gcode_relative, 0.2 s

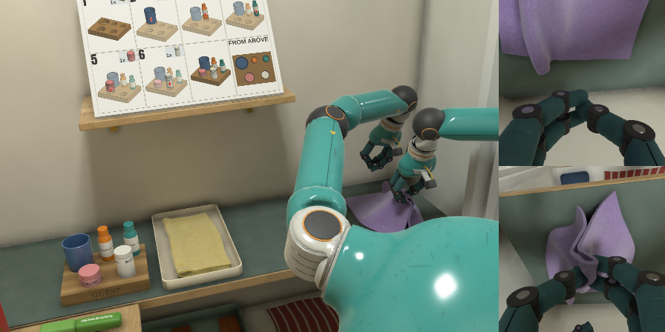R 534 61 104, 35 12 -93, -43 90 -5, 0, tips 0 -2 142, 12 14 145, -12 12 147. L 717 152 98, 26 30 -92, -46 88 15, 0, tips 0 2 143, 12 -2 145, -12 -1 145. Base. Camera -610 146 703, 88 25 -42, 24 -97 -6

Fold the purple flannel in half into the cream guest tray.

T1 G91 G1 X-0.5 Y1.3 Z-1.1
T2 G91 G1 X-2.5 Y1.8 Z-1.9 A-1.2 B1.0 C0.0 S0.0
T2 M100 (thumb) 0.0 21.7 6.8
T2 M100 (index) 0.0 -19.9 5.0
T2 M100 (middle) 0.0 -20.8 5.9
